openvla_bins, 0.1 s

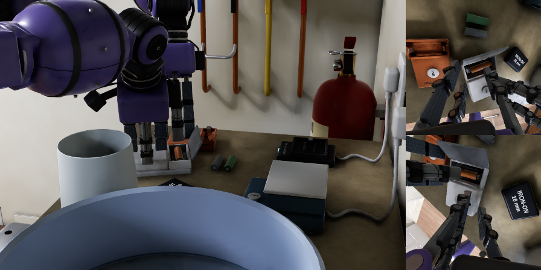R -102 25 976, -3 69 72, 12 72 -68, 22. L -51 -11 1053, 5 99 10, 11 9 -99, 42. Camera 458, -2 -92 -38

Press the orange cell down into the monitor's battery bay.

128 128 128 128 128 128 43 128 129 128 128 128 128 85
